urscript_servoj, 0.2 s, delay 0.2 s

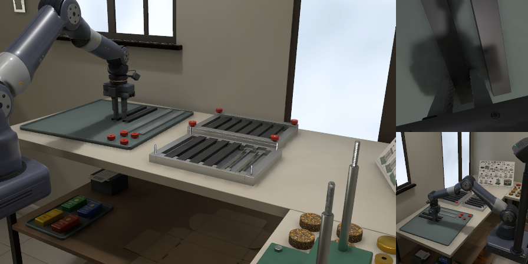R joints -9 63 49 0 68 4, 665 93 20, -1 0 -100, 8 -100 0, 25. Torso joints 511. Base. Camera -505 -889 445, 83 46 -31, 49 -87 1
servoj([-0.1534, 1.1030, 0.8502, -0.0038, 1.1936, 0.0745])
rq_move(196)
set_torso([0.511])
set_base([0.000, 0.000, 0.0000])

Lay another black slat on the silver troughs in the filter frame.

servoj([-0.1108, 0.9831, 0.9084, -0.0039, 1.2549, 0.0316])
rq_move(254)
